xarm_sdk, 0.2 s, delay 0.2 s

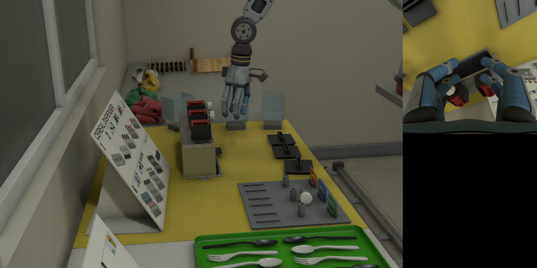R 781 -73 185, 12 -1 -99, 45 89 5, 40, tips 18 -28 147, 18 28 146, -18 28 146, -18 -29 146. Base. Camera 973 1463 649, -5 -94 -33, -100 7 -4
arm.set_servo_cartesian([781.2, -73.4, 184.5, 177.2, 6.6, 152.9])
arm.set_gripper_position(272)
arm.move_thumb(18.4, -28.1, 146.5)
arm.move_index(18.4, 28.2, 146.3)
arm.move_middle(-18.4, 28.2, 146.2)
arm.move_ring(-18.4, -28.7, 146.0)
base.move(0.0, 0.0, 0.0)

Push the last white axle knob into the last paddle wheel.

arm.set_servo_cartesian([735.7, 30.6, 157.7, 176.0, 3.1, 127.7])
arm.set_gripper_position(273)
arm.move_thumb(18.4, -28.1, 146.2)
arm.move_index(18.4, 28.0, 146.3)
arm.move_middle(-18.4, 28.0, 146.3)
arm.move_ring(-18.4, -28.4, 146.0)
base.move(0.0, -0.2, 0.0)
